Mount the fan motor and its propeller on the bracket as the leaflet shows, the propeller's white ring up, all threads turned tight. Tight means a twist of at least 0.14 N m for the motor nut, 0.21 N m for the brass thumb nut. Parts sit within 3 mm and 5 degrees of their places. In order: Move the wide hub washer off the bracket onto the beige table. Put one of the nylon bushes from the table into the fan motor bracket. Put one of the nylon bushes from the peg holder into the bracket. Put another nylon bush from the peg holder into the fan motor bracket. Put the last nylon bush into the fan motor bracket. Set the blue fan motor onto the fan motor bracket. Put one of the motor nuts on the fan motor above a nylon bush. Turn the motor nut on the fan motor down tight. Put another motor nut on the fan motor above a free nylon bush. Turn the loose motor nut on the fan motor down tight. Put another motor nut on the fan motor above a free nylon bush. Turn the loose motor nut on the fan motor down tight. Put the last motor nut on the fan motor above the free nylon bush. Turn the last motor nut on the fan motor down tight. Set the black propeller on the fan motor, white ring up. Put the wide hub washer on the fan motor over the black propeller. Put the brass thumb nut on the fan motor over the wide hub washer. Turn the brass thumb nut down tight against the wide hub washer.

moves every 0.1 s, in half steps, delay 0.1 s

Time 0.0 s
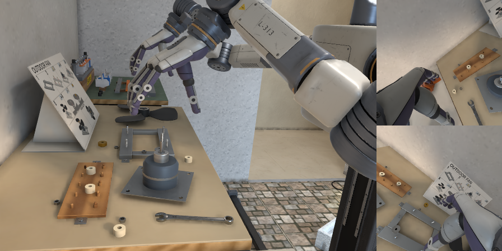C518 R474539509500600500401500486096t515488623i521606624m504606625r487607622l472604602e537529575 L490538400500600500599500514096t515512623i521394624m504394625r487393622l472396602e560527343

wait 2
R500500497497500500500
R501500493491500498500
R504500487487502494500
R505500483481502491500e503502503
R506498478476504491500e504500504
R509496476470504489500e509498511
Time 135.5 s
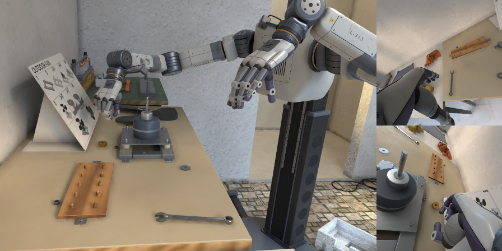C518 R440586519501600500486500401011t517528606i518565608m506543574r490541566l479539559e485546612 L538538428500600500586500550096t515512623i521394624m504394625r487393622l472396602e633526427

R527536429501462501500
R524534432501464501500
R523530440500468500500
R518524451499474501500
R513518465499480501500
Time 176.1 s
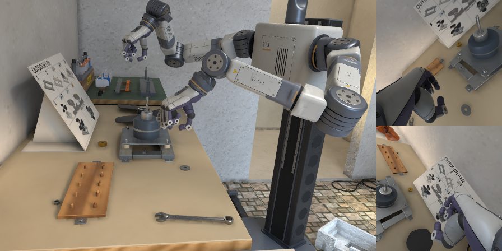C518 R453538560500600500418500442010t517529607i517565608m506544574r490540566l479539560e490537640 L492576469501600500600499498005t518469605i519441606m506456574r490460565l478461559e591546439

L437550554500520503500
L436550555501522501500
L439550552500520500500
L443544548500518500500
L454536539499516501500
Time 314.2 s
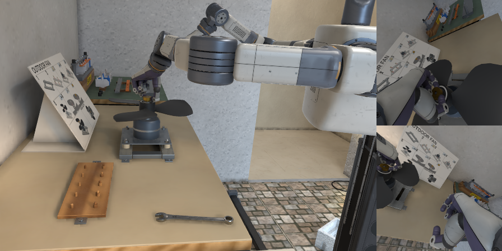C518 R502539573500600500401500511024t517520606i516573608m506544574r490540566l478539560e591523612 L471565515499600502565502424008t521469606i518436607m507455562r490458556l478458551e512517416

L493500493500530500500
L494498495500530500500e501506493
L493500493500532500500e500504497
L493500493500532500500
L491498495501532501500
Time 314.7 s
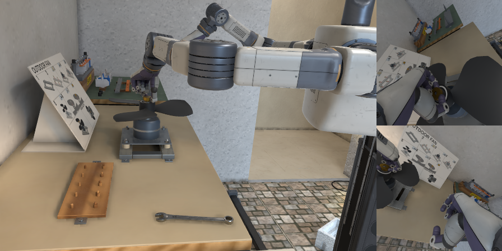C518 R502539573500600500401500511024t517520606i516573608m506544574r490540566l478539560e591523612 L471565515499600502546502411008t522469605i518437606m507455562r490458556l478458551e512519416

L493498496501530499500
L493500496501530499500
L493500496500524500500t495482490i504519489r500499500
L493498496501518501500
L493498496500512500500
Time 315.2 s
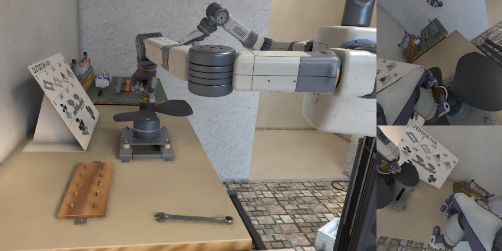C518 R502539573500600500401500511024t516520606i516573608m506544574r490540566l478539560e590524612 L471565515499600502524503403008t523469606i518437607m507455562r490457556l478458551e512522417

L493500496500512500500
L493500496500512500500
L493500496500512500500
L493500496500510500500
L491500495500510500500t493483490i504520489
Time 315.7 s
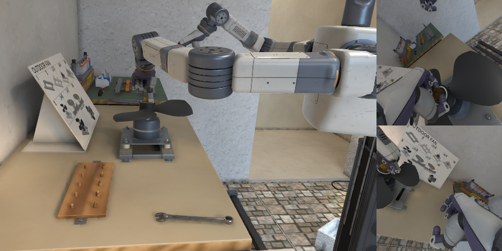C518 R503539573500600500401500511024t517520606i516573608m506544574r490540566l478539560e591524612 L471565515500600502515502401006t523468605i518438606m507455562r490457556l478458551e512523419

L488498495501510501500t494482490i504520489
L481496494503510500500t499481490i504518490
L481496494501510499500
L481496494500510500500
L480498492500516500500
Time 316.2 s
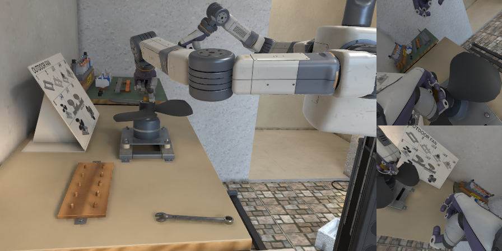C518 R503539573500600500401500511024t516520606i516573608m506544574r490540566l478539560e591524612 L473565516500600503505503400000t524463604i519444606m507455562r490457556l478458551e512525420

L480498492500524500500
L480498492500528500500
L478498494500530500500
L478498494501530499500t496482489i504520488
L478498494501530499500
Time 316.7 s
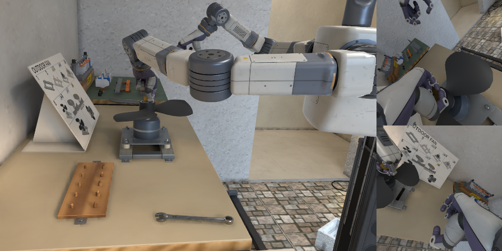C518 R503538573500600500401500511024t517520606i516573608m506544574r490540566l478539560e590524612 L473565516500600503481503402000t526460604i519444606m507455562r490457556l478458551e513526427

L480498492500528500500
L478498491499528499500t494485490i504520486
L477498493499528499500
L477498493499528499500t494486490i504520486e510472558
L477498493500530500500t494486490e511468565
